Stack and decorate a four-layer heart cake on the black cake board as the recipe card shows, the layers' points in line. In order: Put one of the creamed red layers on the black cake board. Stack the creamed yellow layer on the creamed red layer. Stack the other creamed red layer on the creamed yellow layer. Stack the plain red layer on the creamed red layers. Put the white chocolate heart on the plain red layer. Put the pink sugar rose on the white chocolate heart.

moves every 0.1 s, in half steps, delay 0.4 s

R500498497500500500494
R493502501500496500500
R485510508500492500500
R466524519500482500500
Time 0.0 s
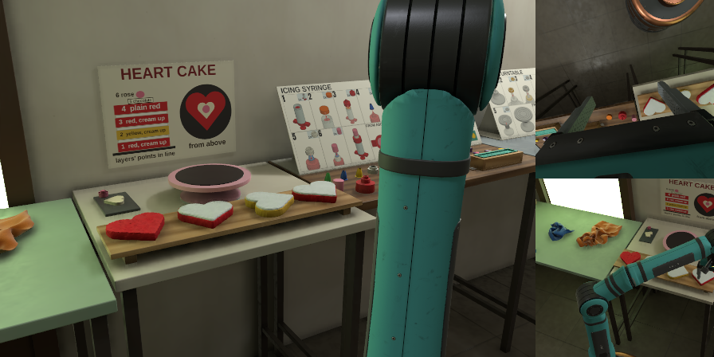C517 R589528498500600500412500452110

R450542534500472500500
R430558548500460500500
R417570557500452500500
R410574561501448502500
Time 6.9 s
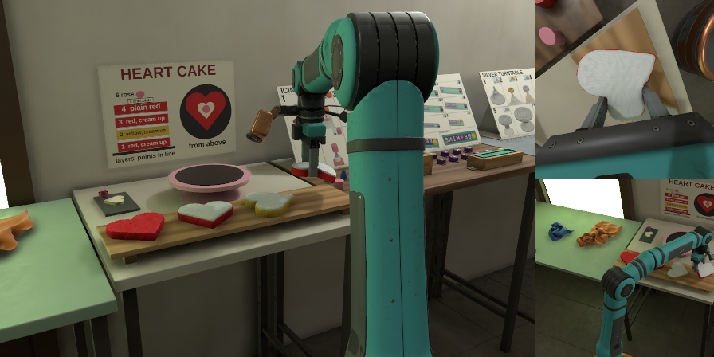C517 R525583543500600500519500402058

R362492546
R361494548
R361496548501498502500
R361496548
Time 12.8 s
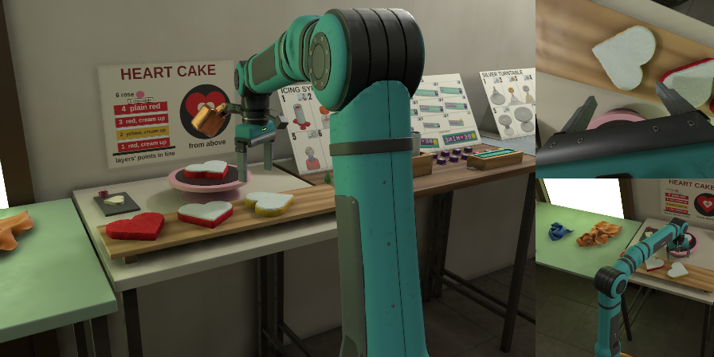C517 R495587531500600500445500417103

hold
hold
hold
hold
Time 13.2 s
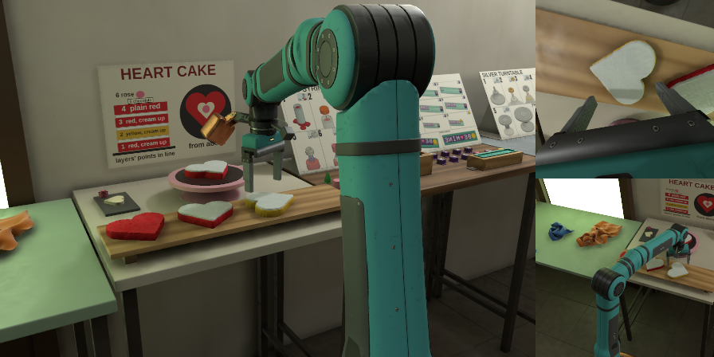C517 R498591529500600500441500419103

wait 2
R500508497500502500500
R500518497
R499532498
R499540498500502500500
R499544498
R500542497
R500532497
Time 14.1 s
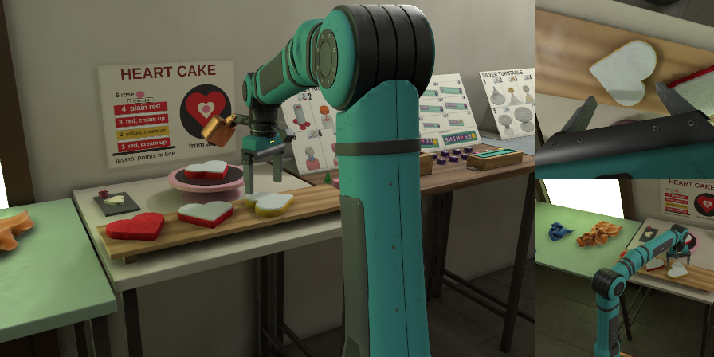C517 R498593529500600500440500420103

R500522497
hold
hold
hold
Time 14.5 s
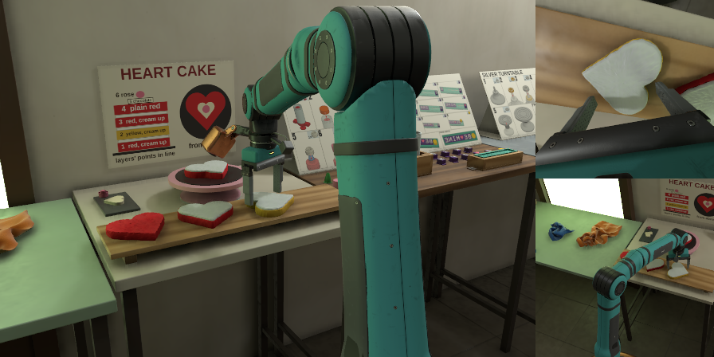C517 R498599529500600500440500420103

hold
R500498500500500500460
R500498500500500500460
R500498500500500500462
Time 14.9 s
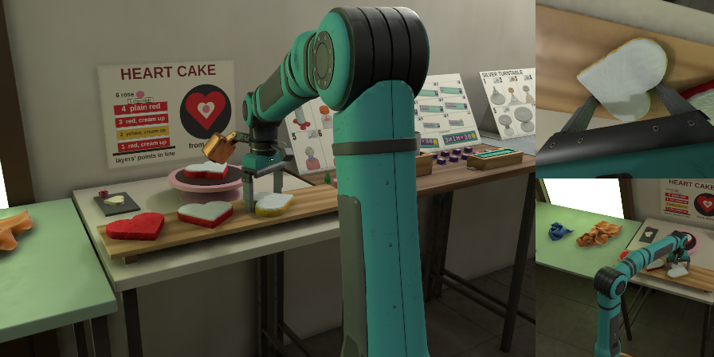C517 R498603529500600500440500420103

R500496497
hold
hold
hold
hold
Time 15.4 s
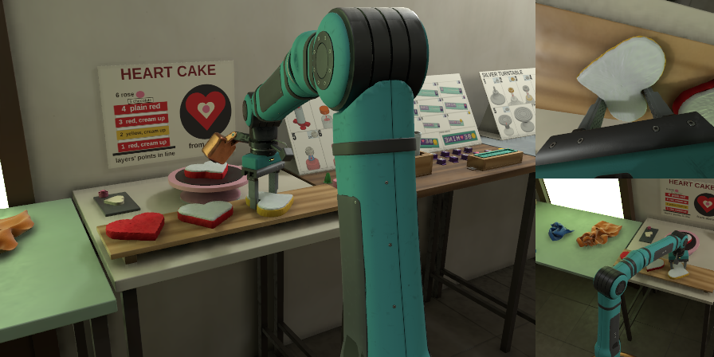C517 R498603529500600500440500420058

R500492497
R500482497
R500466497
R500452497
R499438498
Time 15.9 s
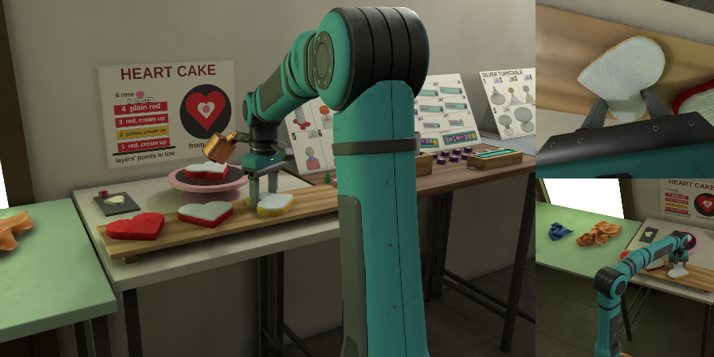C517 R498603529500600500440500420058

R500428500
R497422503500504500500
R491422508500510500500
R479422521500522500500
